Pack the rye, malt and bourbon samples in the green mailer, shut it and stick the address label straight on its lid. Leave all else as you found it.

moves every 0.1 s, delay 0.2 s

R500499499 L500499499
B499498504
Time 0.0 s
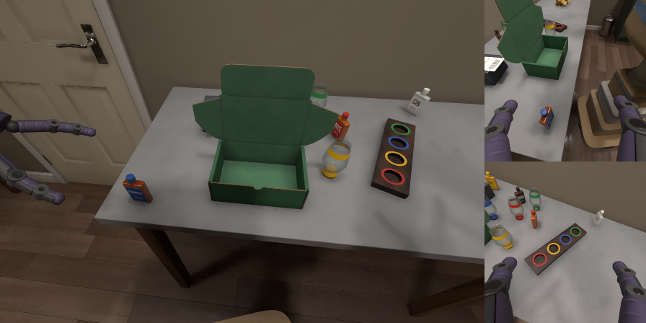C548 R625551322491566574597489522126t500426646i500574647e590471272 L428566315579560509512499401126t500575646i500426647e365530253 E489548

B497492515
L501498498 B495483529
B493475543
B492468556
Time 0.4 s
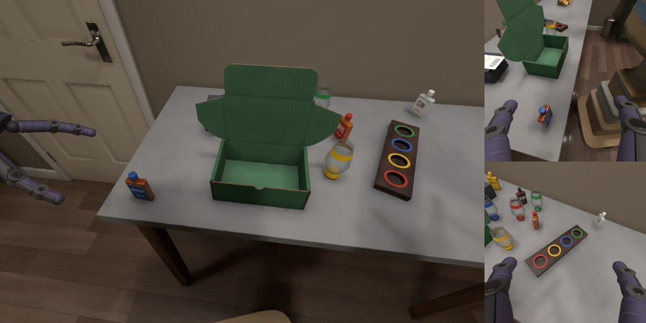C548 R625550322491566574597489522126t500426646i500574647e591471271 L429566315579560509512499401126t500575646i500426647e365530255 E489548

B490462567
B490459572
B489458574
B489457576
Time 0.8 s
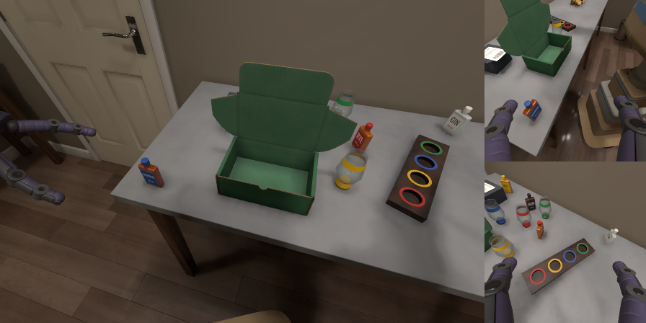C548 R625551322491566574597490521126t500426646i500574647e590471272 L428566315579560509512499401126t500575646i500426647e365530254 E489548

B490460570
B491464564
B492470553
B493477542
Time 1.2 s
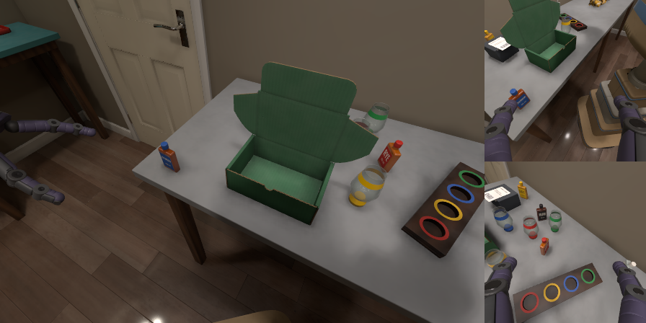C548 R625551322491567574597490521126t500426646i500574647e590471272 L428566315579560509512499401126t500575646i500426647e365530254 E489548

B495484529
B498493512
hold
hold
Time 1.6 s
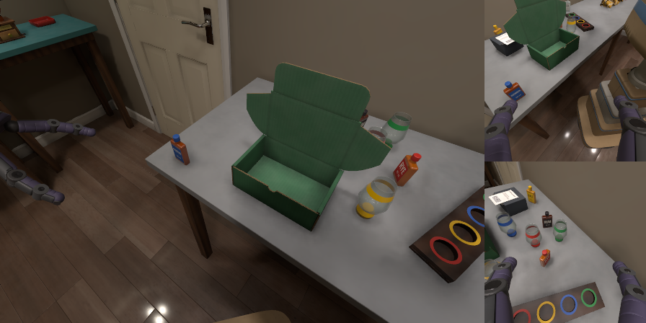C548 R624551322491566574597490522126t500426646i500574647e589471272 L428566315579560509512499401126t500575646i500426647e364530254 E489548

hold
hold
R517485502493502493500t500504500i500496500 Lt500496500i500505500
R533470506485504485500t500512500i500488500 Lt500488500i500512500
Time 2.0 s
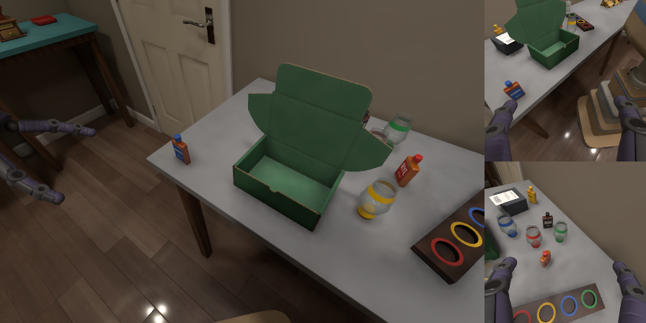C548 R625551322491566574597489522126t500426646i500574647e590471272 L428566315579560509512499401126t500575646i500426647e365530253 E489548

R536464509481506482500t500512500 Lt500488500i500512500
R534467508481509482500t500510499i500490499 Lt500490500i500511500
R533469507483512481500t500507500i500490500 Lt500493500i500511500
R532469507483514480500t500505500i500489500 Lt500495500i500511500
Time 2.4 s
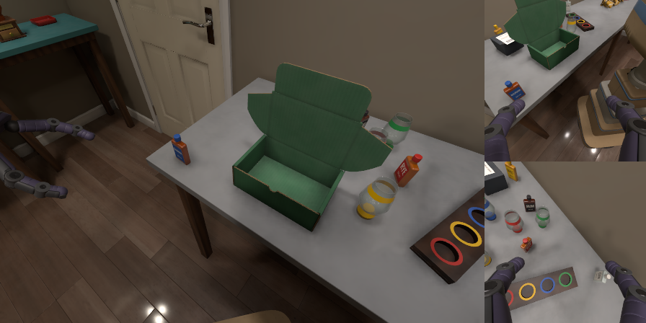C548 R639539324513582555594473519106t500439646i500561647e578471279 L428566315579560509512499401106t500562646i500439647e365530253 E489548

R528471508485515480500t500505500i500488500 Lt500495500i500511500
R525471509486516480500t500506500i500489500 Lt500494500i500511500
R522472510488516480500t500507500i500496500 Lt500493500i500504500
R520472511490517479500t500508500i500495500 Lt500492500i500504500
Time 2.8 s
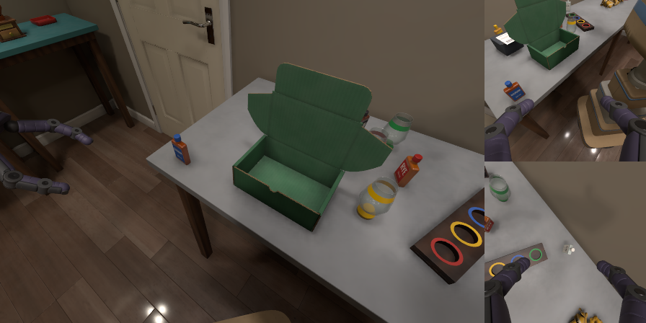C548 R652527327545584529587451508086t500446646i500548647e569477289 L428566315579560509512499401086t500555646i500452647e365530253 E489548

R516473512491517478500t500508500i500496500 Lt500492500i500504500
R513474513492517477500t500498500i500498500 Lt500502500i500501500
R510476514494517477500t500504500i500487499 Lt500496500i500513499
R507478515495516476500t500501500i500499500 Lt500499500i500501500
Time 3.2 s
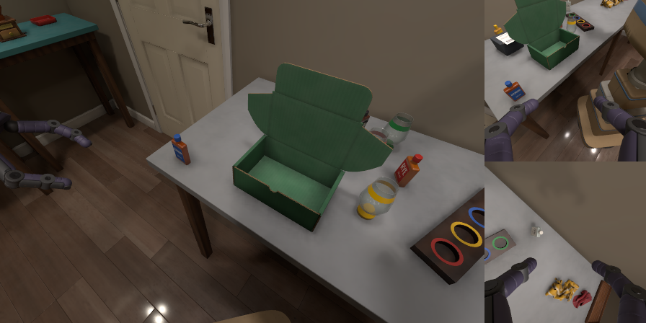C548 R660517331570571506571430499073t500454646i500544647e565484297 L428566315579560509512499401073t500546646i500456647e365530253 E489548

R504480514497515476500t500504500 Lt500496500
R501482514498515475500i500499500 Lt500501500i500497500
R498485514499514474500t500503500i500502500 Lt500497500i500498500
R496488514499513474500t500502500
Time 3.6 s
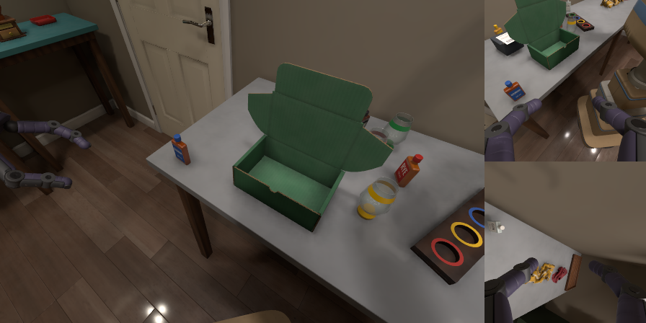C548 R662506338590540481538408490069t500456646i500541647e561500309 L428566315579560509512499401069t500545647i500459647e365530253 E489548

R494491513499512473500
R493494512500510473500
R491496510501508472500
R489498509501507472500
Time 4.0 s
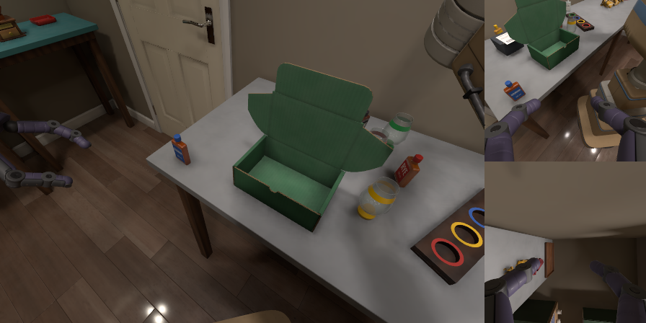C548 R660501344594504465499401487068t500457646i500541647e563516315 L428566315579560509512499401067t500543647i500458647e365530253 E489548

R487499508500506471500
R487501507500505472500
R486502506499503471500
R485503505499501471500
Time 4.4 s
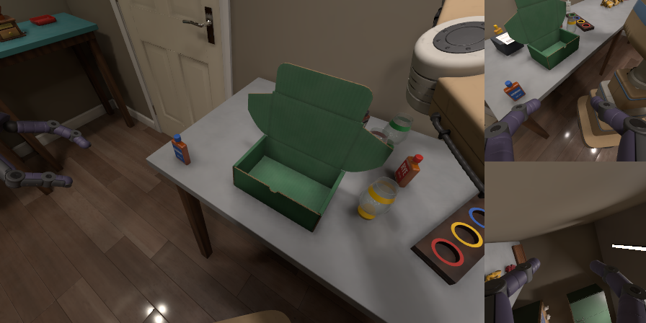C548 R654500348584467457459410488068t500457646i500542647e568533318 L428566315579560509512499401067t500543647i500458647e365530252 E489548

R484504504498500471500
R483504504497499471500
R483504503496497472500
R483505503495496473500
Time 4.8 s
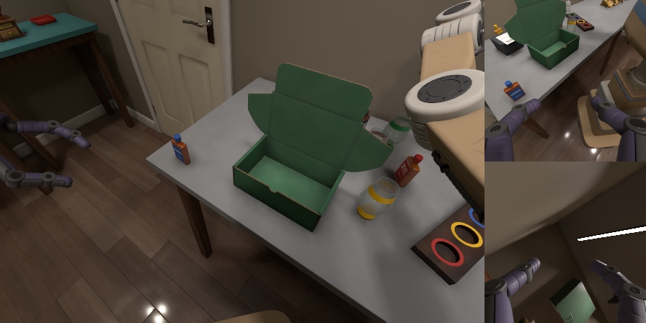C548 R647501351564435459426434490068t500457646i500542647e577548316 L428566315579560509512499401067t500543647i500458647e365530252 E489548

R489503501497498482500
R496500498
hold
hold
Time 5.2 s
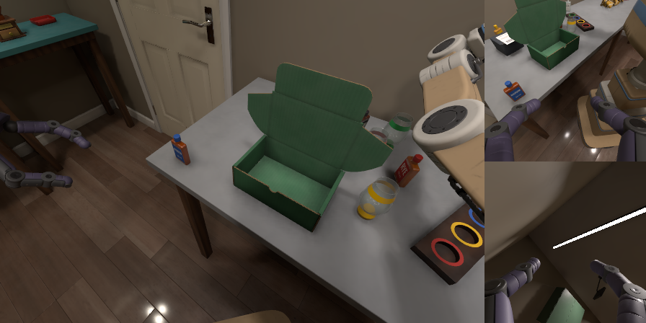C548 R642503353547419464412454490068t500457646i500542647e583555314 L428566315579560509512499401067t500543647i500458647e365530252 E489548

hold
hold
R500497496
R500497495 L501498497
R500497495
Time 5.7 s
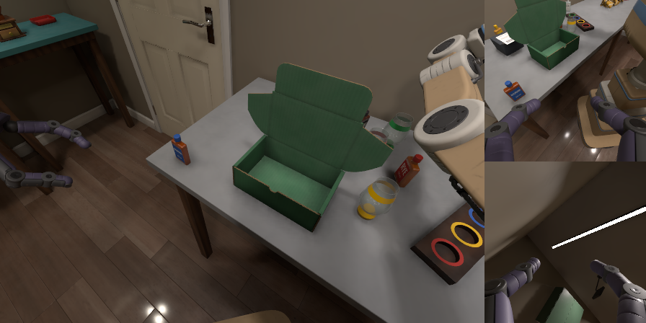C548 R642502353546419464412454490068t500457646i500542647e583555314 L428566315579560509512499401067t500543647i500458647e365530253 E489548

hold
hold
R499499498
R498499498499499499500
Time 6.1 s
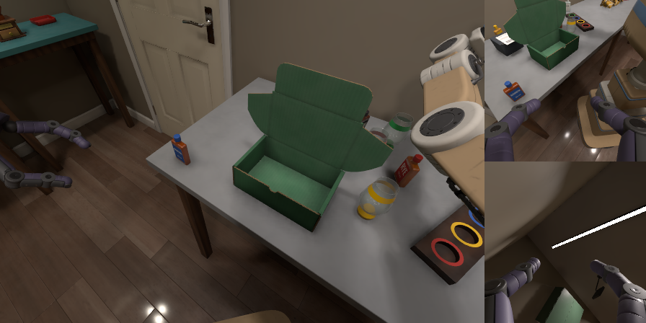C548 R642502352546419464412454490068t500457646i500542647e582555314 L429566314579560509512499401067t500542647i500458647e365530252 E489548

R493501500497497490500
R486503502495495480500
R483506503493494474500
R481507503492494473500 L501498498
R480508503491493473500
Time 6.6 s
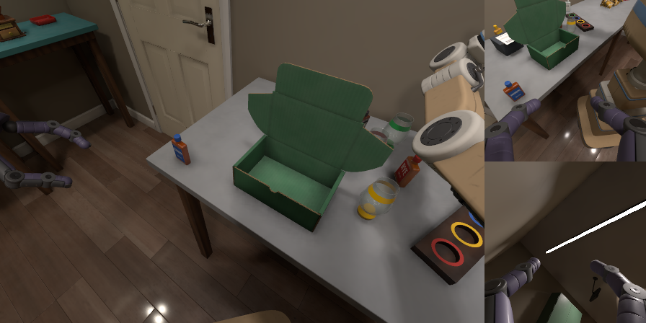C548 R638503354532410470405470487068t500457646i500542647e588561310 L429566314579560509512499401067t500542647i500458647e365530252 E489548

R480508503489492474500
R481509503488492474500
R481509502488493474500
R482511502487493474500
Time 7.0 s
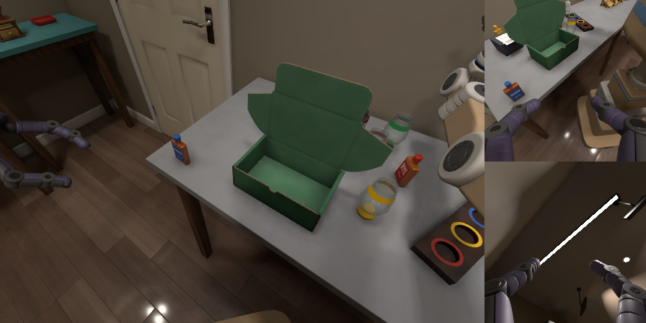C548 R629507357499401486402504479068t500457646i500542647e599565304 L429565314579560509512499401067t500542647i500458647e365530252 E489548

R483512503486493475500
R483513503485493476500
R484513502485493476500
R485516501484493476500
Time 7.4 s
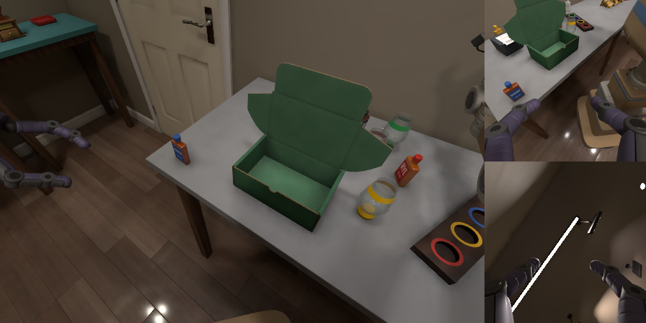C548 R621511359468405501410530467068t500457646i500542647e608564299 L429565314579560509512499401067t500542647i500458647e365530252 E489548

R488518501483495477500
R490521500482496477500
R492523499482496478500
R495527498481496479500
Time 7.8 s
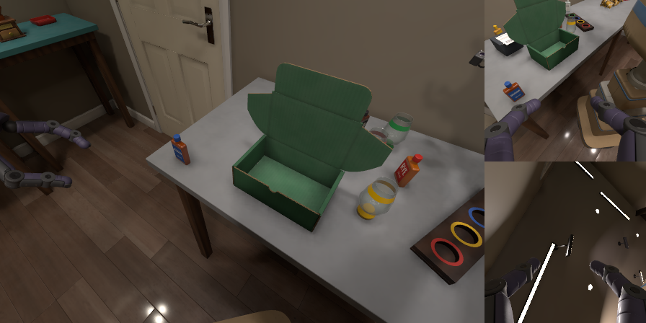C548 R614521362436426519429548448068t500457646i500542647e619558291 L429565314579560509512499401067t500542647i500458647e365530252 E489548

R498530497480497479500
R502533495480499479500
R504536493479499479500
R507539490479500480500
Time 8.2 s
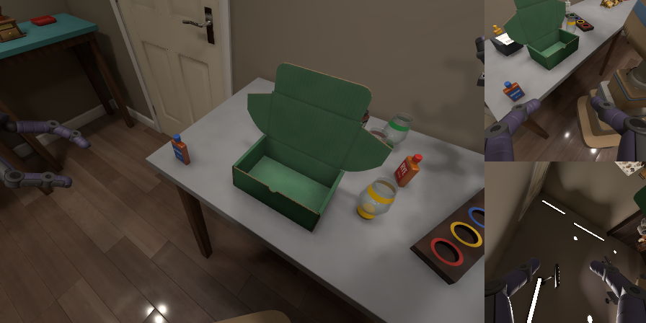C548 R613534362416456532447549431068t500457646i500542647e625552286 L429565314579560509512499401067t500542647i500458647e365530253 E489548

R510542487478500481500
R511545484478500481500
R512547482478501481500
R512547480479500482500
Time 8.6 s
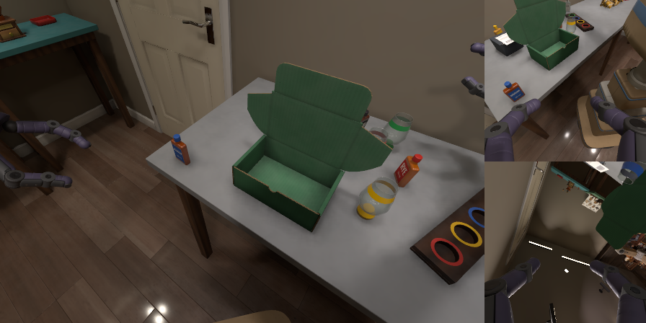C548 R617553359409491540459537417068t500457646i500542647e630547281 L429565315579560509512499401067t500542647i500458647e365530253 E489548

R512546478479500483500
R510546476480498483500
R508547474480497483500
R505546474480494481500
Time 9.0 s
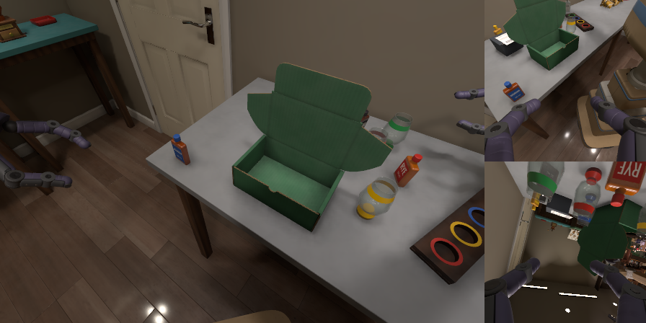C548 R622571352411522539465522409068t500457646i500542647e632545278 L428565315579560509512499401067t500542647i500458647e365530253 E489548

R502542475482493481500
R500527483488494486500
R499509492
hold
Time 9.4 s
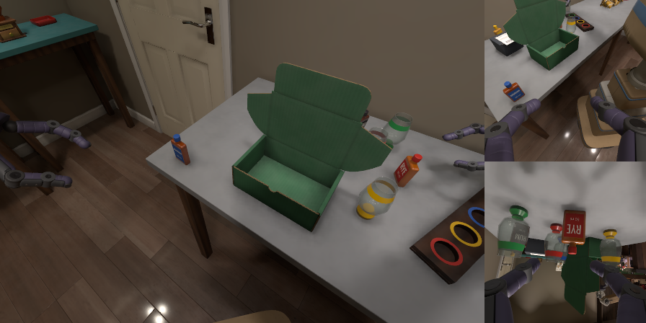C548 R625593341419555521476501403068t500457646i500542647e630545280 L428565315579560509512499401067t500542647i500458647e365530253 E489548

hold
R499498498
hold
R498498499 L499499499
R497499500 L498499499
hold
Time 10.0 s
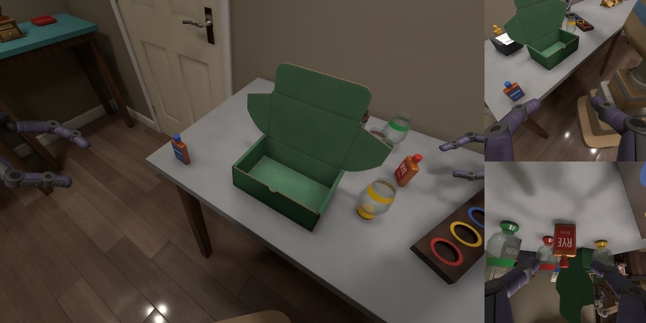C548 R625595340420558518477500403068t500457646i500542647e630546280 L428565315579560509512499401067t500542647i500458647e365530253 E489548

hold
hold
R486509502500501500500e501497499
R474520505500502500500e500502501
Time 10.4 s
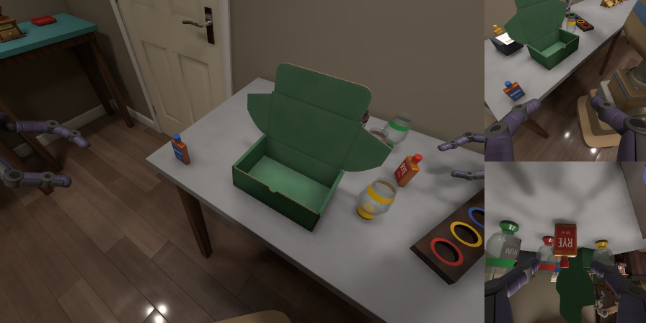C548 R624595340420558518477500403068t500457646i500542647e630546280 L428565315579560509512499401067t500542647i500458647e365530253 E489548

R470522505500502500500e496508504
R474517503e493513507
R478513502e493512508
R482510502e493510507
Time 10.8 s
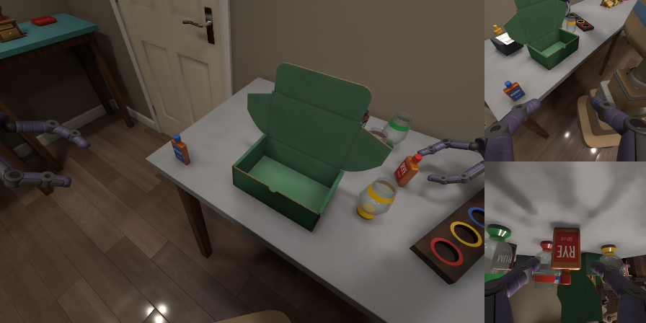C548 R614604343421558520475500403068t500457646i500542647e629548282 L428566315579560509512499401067t500542647i500458647e365530253 E489548

R488505501e495506505
Re497504502
hold
hold
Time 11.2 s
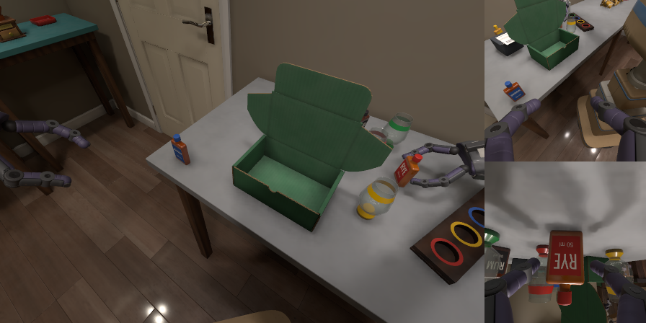C548 R609607344421558520475500403068t500457646i500542647e627551283 L428565315579560509512499401067t500542647i500458647e365530253 E489548

Rt500505500i500495500
hold
Rt500505500i500495500
Rt500505500i500495500
Rt500505500i500495500
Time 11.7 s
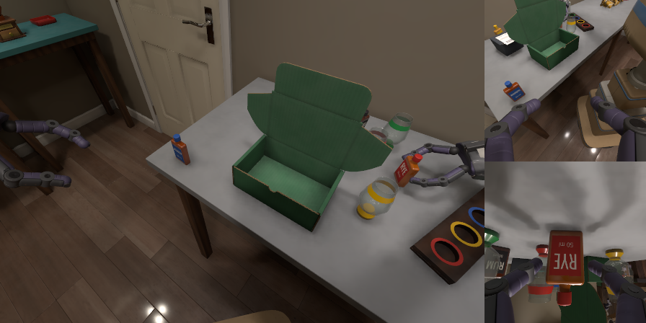C548 R609607344421558520475500403059t500462646i500538647e627551283 L428565315579560509512499401067t500542647i500458647e365530253 E489548

Rt500505500i500495500
Rt500506500i500495500
Rt500506500i500495500
Rt500501500i500499500
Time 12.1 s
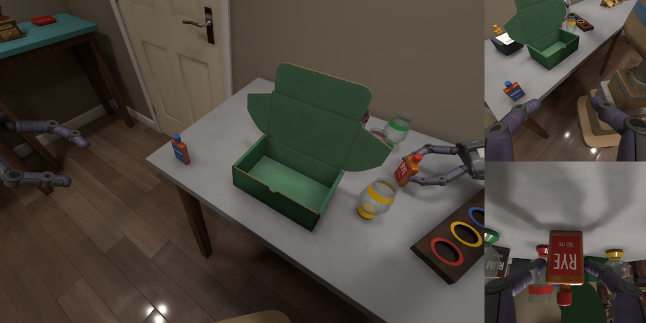C548 R609607344421558520475500403048t500468646i500533647e627551283 L428565315579560509512499401067t500542647i500458647e365530253 E489548

Rt500505498i500491498
Rt500509497i500484496
Rt500513497i500480495
R499497499t500512497
R499490499t500513497i500481495
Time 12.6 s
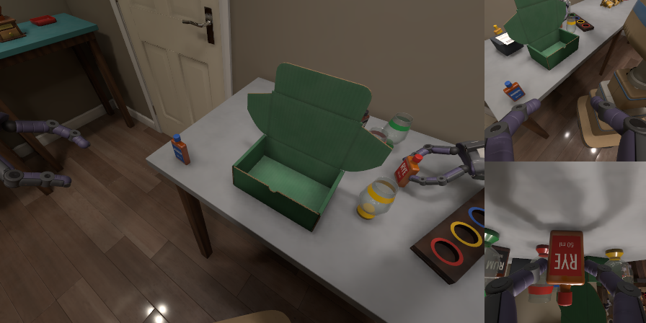C548 R609607344421558520475500403045t500469646i500531646e627551283 L428565315579560509512499401067t500542647i500458647e365530253 E489548

R499481499e499498501
R499471501501500503500
R499468504502500507500
R500468508504500514500
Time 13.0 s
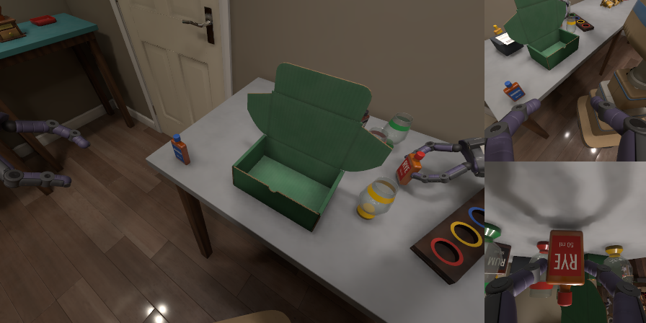C548 R609602344421558520475500403045t500470646i500531646e628549283 L428565315579560509512499401067t500542647i500458647e365530253 E489548

R501470511505500520500
R499471510503502525500
R498473508500505527500
R496474506498508528500
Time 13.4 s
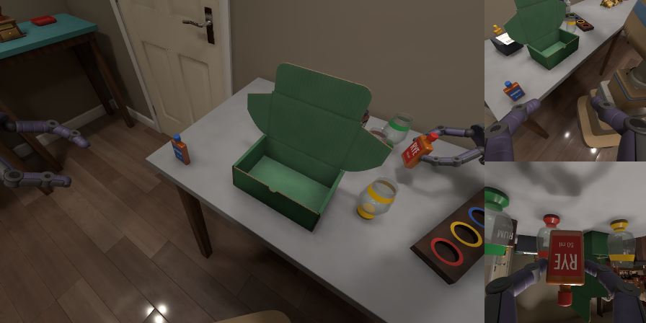C548 R610589348410537523475499403045t500470646i500531646e629550281 L428565315579560509512499401067t500542647i500458647e365530253 E489548

R495476504496509527500
R491478500494509525500
R488480498494508522500
R485482495496508516500
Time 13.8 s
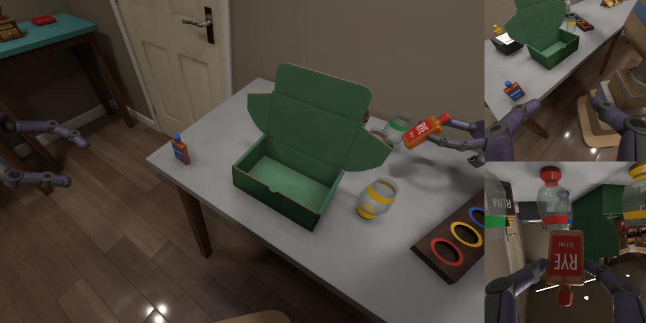C548 R608580351405505531469487406045t500470646i500531646e629555279 L428565315579560509512499401067t500542647i500458647e365530253 E489548

R482486492499508508500
R479489488502507500500
R479490486502508496500e509501464
R486492485501511491500e508499461
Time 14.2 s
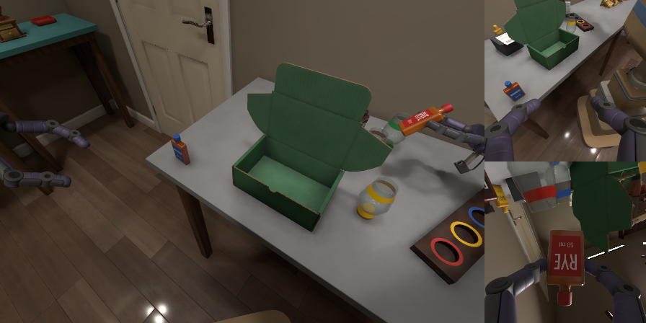C548 R601573350411486542462474411045t500470646i500531646e634559262 L428565315579560509512499401067t500542647i500458647e365530253 E489548

R493495484501513486500e506497459
R497496481500515483500e503497454
R500496477499517482500e498501450
R504497473499519481500e491507446
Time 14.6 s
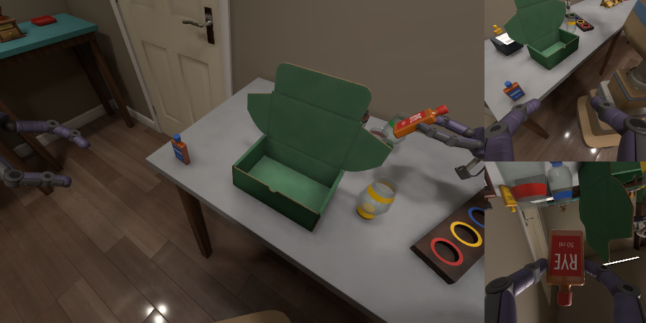C548 R596572346416496554448480417045t500470646i500531646e636558249 L428565315579560509512499401067t500542647i500458647e365530253 E489548

R506499469499520481500e483516446
R505500473498516486500e482517460
R502499485499509493500e489510480
R500499497500502498500
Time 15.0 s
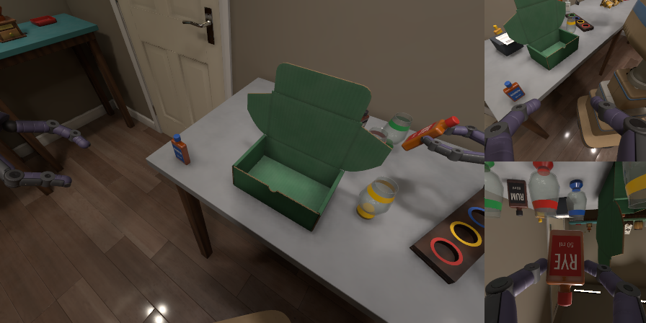C548 R599573334439520577422498438045t500470646i500531646e630563222 L428565315579560509512499401067t500542647i500458647e365529253 E489548

hold
hold
L500499498
hold
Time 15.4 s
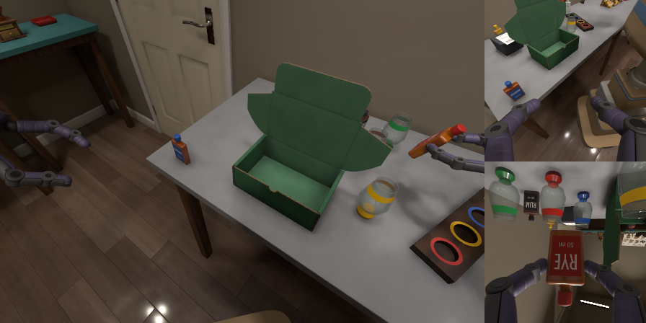C548 R599573332443523579419500442045t500470646i500531646e630564221 L428566315579560509512499401067t500542647i500458647e365530253 E489548

R500497499
hold
hold
hold
